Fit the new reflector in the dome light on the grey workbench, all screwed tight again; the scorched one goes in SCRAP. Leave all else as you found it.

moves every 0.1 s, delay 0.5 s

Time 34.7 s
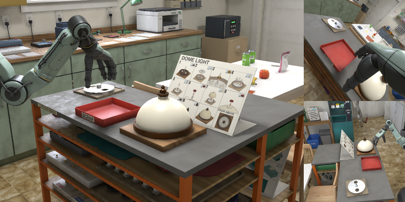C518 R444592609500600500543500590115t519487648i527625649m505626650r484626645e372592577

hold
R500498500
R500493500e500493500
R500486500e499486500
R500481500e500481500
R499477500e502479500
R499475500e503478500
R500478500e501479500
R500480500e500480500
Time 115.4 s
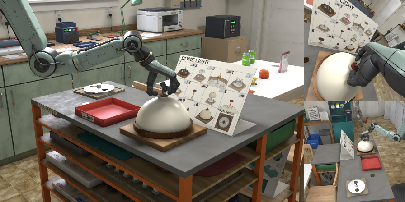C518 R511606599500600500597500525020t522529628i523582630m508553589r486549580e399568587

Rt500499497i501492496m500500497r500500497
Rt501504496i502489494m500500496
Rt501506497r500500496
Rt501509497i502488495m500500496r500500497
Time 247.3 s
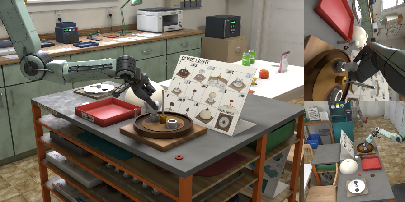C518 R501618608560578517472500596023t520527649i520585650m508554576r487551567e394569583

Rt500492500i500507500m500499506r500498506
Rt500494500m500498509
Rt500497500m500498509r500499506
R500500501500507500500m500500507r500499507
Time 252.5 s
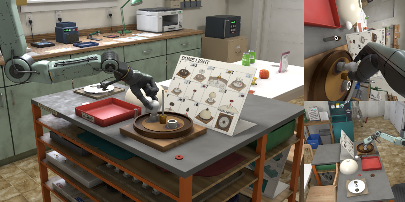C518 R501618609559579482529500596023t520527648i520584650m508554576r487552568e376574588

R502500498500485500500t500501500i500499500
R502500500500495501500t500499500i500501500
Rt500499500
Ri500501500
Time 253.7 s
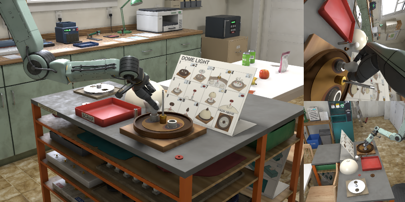C518 R501618608559579518471500596029t521523648i520589650m508554576r487552568e395569583

R498499505500531500500t500499500
R499499505500530499500
R500500504500527499500i500501500
R501500503500524499500
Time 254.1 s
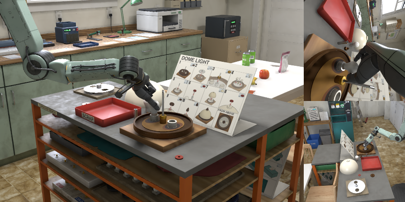C518 R501618608560579510484500599036t520518648i519594650m508553587r487549577e390571584

R502500503500522499500
R501500503500521499500
R501499503500520499500
R501499503500520500500
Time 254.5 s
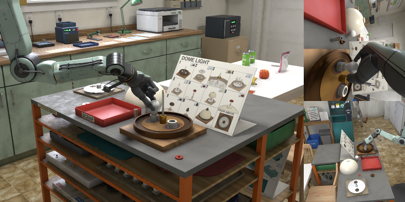C518 R501618609558579482529500596037t520518648i519594650m508552589r487548580e377573588

R502500502499520500500
R503500502499520500500
R502500503500520500500
R502500502500522500500
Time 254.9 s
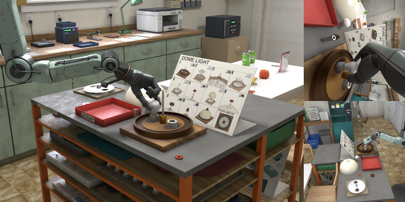C518 R501618609549579464559500581037t520518648i519595650m508552589r487548580e374574589

R503500502499524500500
R504499502499526500500
R504499501500530500500
R504500501500532500500t500502500i500499500
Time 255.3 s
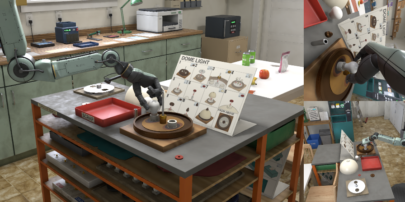C518 R502618610536579451581500559037t520518648i519595650m508552589r487548580e377573592

R505500501500532500500t500506500i501494500m500500499r500500499
R505500500500532500500t500503500i500497500m500500501r500500501
R504500499500532501500t500505500i500495500r500500501
R503499500499525501500t500506500i500494500r500500501
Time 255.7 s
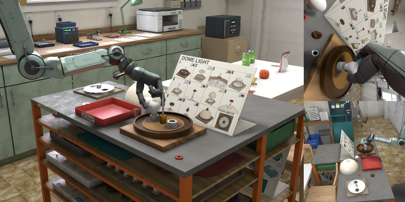C518 R502618610517579441596500528037t520518648i519595650m508552589r487548580e387571598

R501499500499512501500t499510500i500491500
Rt500501500i500499500r500500499
Rt500503499i500497499m500500498r500500498
R499500500501494500500t501507498i501493498m500499496r500500496
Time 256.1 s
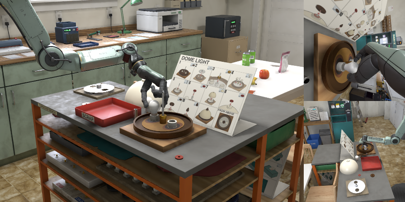C518 R503618609484579441596499472031t520522649i520591650m508552590r487548580e406563609

R498501501501482500500t501509498i501490498
R496501500500472501500t501512498i501489498m500500496r500500496
R495500500500468500500m500500496r500500497
R495501499500468500500m500500496r500500497
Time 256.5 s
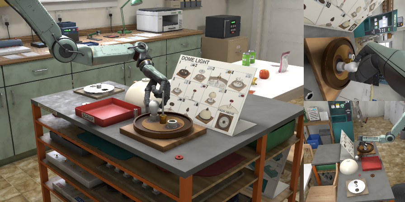C518 R503618610477579443593500462025t519525649i520587650m508552590r487548579e410559612

R495501499500468500500t500512498m500500496r500500497
R496501498500469500500i502489498m500500496r500501497
R497501498500472499500m500500496r500501497
R497501498501474499500m500500496r500501497
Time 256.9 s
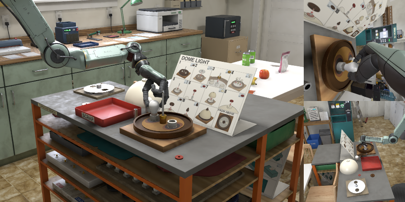C518 R502618610499579439600500498022t520527648i520584649m508552584r487548575e396568604

R497501497501476500500
R498501497500478500500m500501498r500501498
R499501498500480500500
R499501497500480500500
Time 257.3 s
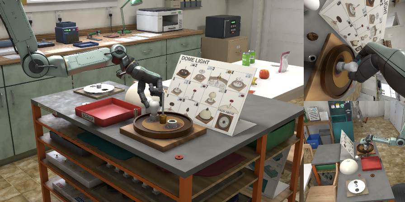C518 R502618610526579444590500543022t520527648i520584649m508552579r487549571e381573594

R499501497501480500500i501489498m500501499r500502499
R499501497501480500500
R500501497500479500500
R500501497500478501500
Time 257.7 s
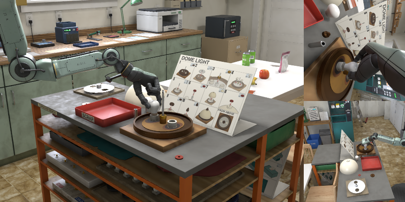C518 R501618610542579455573500568022t520527648i520584649m508552576r487550569e374574590

R500501497500477501500
R500501496500475500500
R501501496500472500500
R501501496500470501500
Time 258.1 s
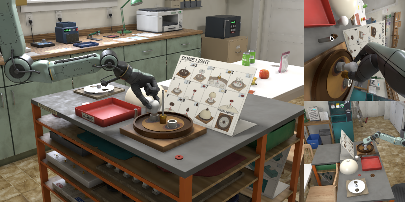C518 R501618609555579472545500589023t520527648i520584650m508554575r487552568e374574588

R502501496501468501500
R502500496501473501500t500507499i501494499
R502500498500486501500t500501500i500499500
R502501500500495501500t500499500i500501500
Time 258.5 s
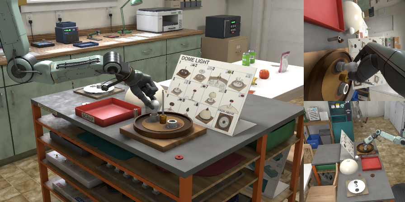C518 R501618609562578495508500600023t520527648i520584650m508554575r487552567e381573586

hold
Rt500499500i500501500
Rt500499500i500501500
Rt500496500i500505500
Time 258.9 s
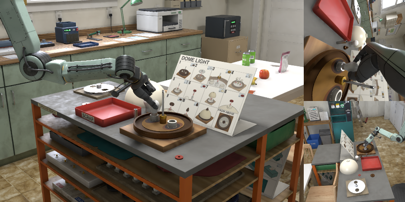C518 R501617608559579517472500596023t520527648i520585650m508554575r487552567e394569583

R500500500t500493500i500508500m500499506r500498505
Rm500499507r500497508
Rt500497500m500501509r500497508
R499500501500506500500i500501500m500500507r500499506
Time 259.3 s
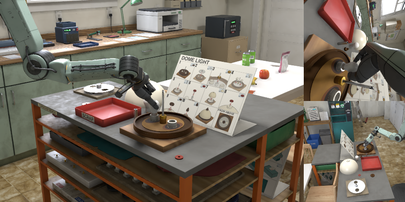C518 R501618608559579518471500596026t520525648i520586650m508554575r487552567e395569583

R499500503500519500500m500500507r500499505
R498500504500529500500t500499500i500501500
R498499505499531499500
R499499505500530499500
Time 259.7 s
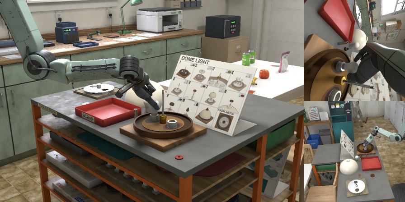C518 R501618608559579518471500596036t520519648i520594650m508553582r487549575e395569583

R501499504500527499500
R502500503500524499500
R502500503500522499500
R500500503500521499500
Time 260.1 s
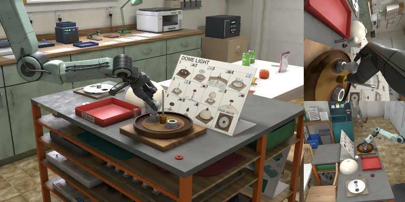C518 R501618609561579499502500600036t520518648i520594650m508553589r487548579e382573586

R500499503500520499500
R502499503500520499500
R503500503500520500500
R502500502499520500500
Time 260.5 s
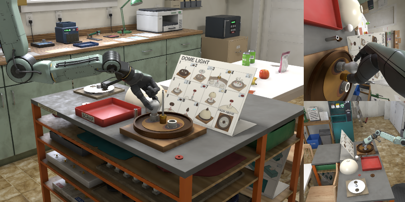C518 R501618609554579472545500589037t520518648i520595650m508553589r487548580e374574588

R502500502499520500500
R502500502500522500500
R503499502500524500500
R504500502500526500500
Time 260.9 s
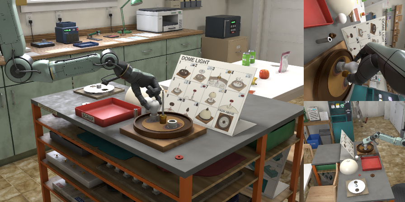C518 R501618610543579457571500571037t520518648i520595650m508553589r487548580e374574590

R504500502500530500500
R505500501499532500500t500502500i500499500
R505500501499532500500t500506500i500495500m500500499r500500499
R504500500500532501500t500501500i500499500m499500500r500501500
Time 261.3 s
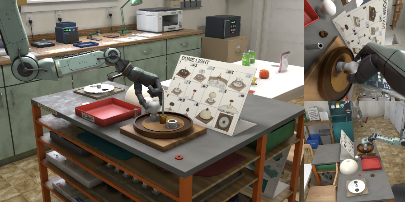C518 R502618610526579445590500543037t520518648i520595650m508553589r487548580e381573594

R504499499500531501500r500500501
R503499499500525501500t500501500i500499500r500500501
R501499500500512501500t500505500i500494500m500500501
R500500500500503501500t500509500i500490500
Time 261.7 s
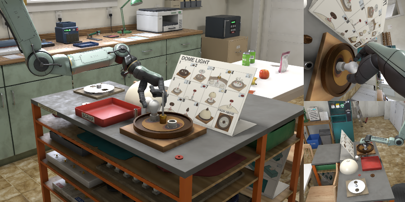C518 R502618610499579439600499497035t520519648i520593650m508553589r487548579e396568604

R499500500i500492500
Rt500503500i500497500m500500499r500500499
Rt500506499i501495499m500500496r500500497
Rt500510498i501490498r500500496
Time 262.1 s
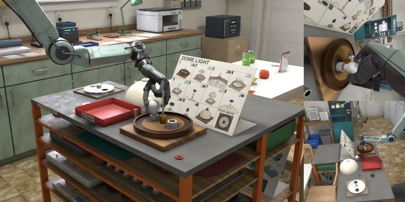C518 R503618610478579443593500463033t520520649i520592650m507553589r487548580e410560611

Rm500500496
R499500500500494500500t500513498i501488498m500500496r500500496
R498500501500482500500t501513498m500500496
R496500501500472500500m500500496r500500497
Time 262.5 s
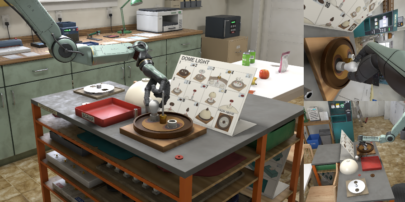C518 R503617610477579443593500462024t520526649i520586650m508553589r487548580e410559612

R495501500500468499500t501514497m500500496r500501497
R495501499500468499500
R495501499500467500500m500500497r500501497
R496501499501468500500i502488497m500501497r500501497
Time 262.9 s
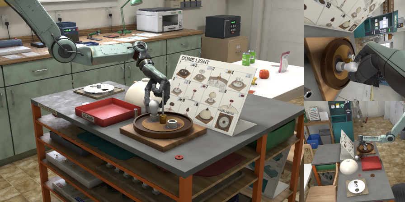C518 R503618610484579441597501474023t519526649i520584650m508553583r487548574e405563609

R497501498501472500500
R497501498500474500500
R497501498500476500500r500501498
R498501498501479500500
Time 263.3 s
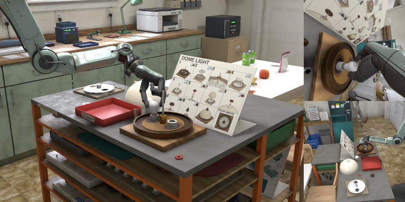C518 R502617610514579440597500523022t520527649i520584650m508553579r487549571e387571598

R498501498501480500500
R498501498500480500500
R499501498500480500500
R499501498500480500500
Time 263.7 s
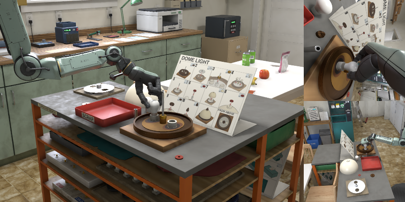C518 R501617610535579449582501557023t520527648i520584650m508554576r487550569e376573592

R499501498500480500500
R499501497500478500500
R499501497500477501500
R500501497500475501500
